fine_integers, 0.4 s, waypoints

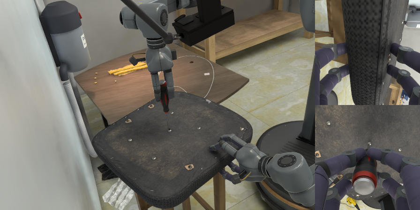R 684 -320 365, 0 0 -100, -62 -78 0, 1, tips 23 -11 174, 22 9 173, -22 7 172, -22 -10 173. L 647 -111 167, -11 -90 -42, -5 -42 91, 64, tips 22 46 175, 22 -37 175, -22 -37 175, -22 45 175. Camera 1243 319 873, -53 -65 -54, -71 69 -14
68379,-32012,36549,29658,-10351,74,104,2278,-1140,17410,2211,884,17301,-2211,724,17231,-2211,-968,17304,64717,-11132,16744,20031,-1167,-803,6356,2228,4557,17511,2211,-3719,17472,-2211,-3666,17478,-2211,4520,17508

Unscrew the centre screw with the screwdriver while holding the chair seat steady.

68283,-32157,36475,29717,-10157,42,0,2189,-286,17029,2211,-388,16738,-2211,-286,16769,-2211,195,16809,64790,-11156,16520,20211,-1255,-777,4899,2211,1411,16734,2211,658,15778,-2211,577,15788,-2111,-285,15909
